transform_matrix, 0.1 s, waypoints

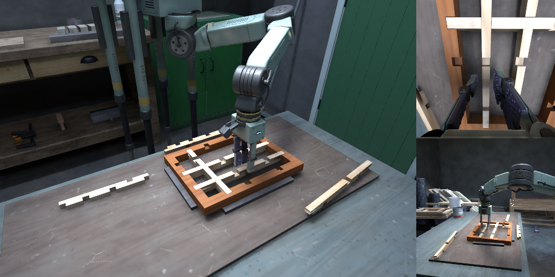R 691 -181 65, 5 -1 -100, -97 26 -5, 32. Base. Camera 1028 -672 538, -59 59 -55, 71 71 0
matrix: -0.256 -0.965 0.049 0.691 -0.967 0.256 -0.012 -0.181 -0.001 -0.050 -0.999 0.065; gripper: 0.032
base: 0.000 0.000 0.000

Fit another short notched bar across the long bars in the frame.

matrix: -0.256 -0.966 0.043 0.678 -0.967 0.256 -0.009 -0.200 -0.002 -0.044 -0.999 0.097; gripper: 0.031
